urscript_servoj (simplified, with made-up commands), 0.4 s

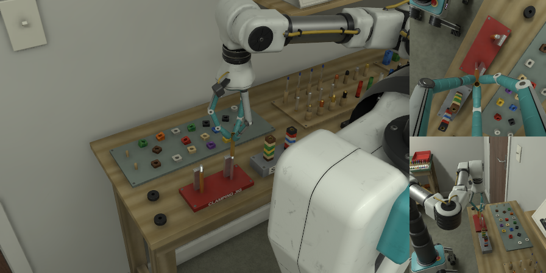R joints 69 59 -72 132 80 -97 79, 453 -224 152, 2 -1 -100, 99 -14 2, 7, tips 0 -11 199, 7 4 200, -9 4 200. Torso joints 419. Camera -102 308 748, 61 -49 -62, -63 -78 -1
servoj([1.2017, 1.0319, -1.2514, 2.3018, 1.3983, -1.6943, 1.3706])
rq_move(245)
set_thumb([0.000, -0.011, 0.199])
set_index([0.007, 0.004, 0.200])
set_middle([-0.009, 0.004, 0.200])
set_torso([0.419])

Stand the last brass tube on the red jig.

servoj([1.1725, 1.0306, -1.2687, 2.2931, 1.3581, -1.6704, 1.3630])
rq_move(255)
set_thumb([0.000, -0.007, 0.198])
set_index([0.003, 0.002, 0.198])
set_middle([-0.005, 0.001, 0.198])
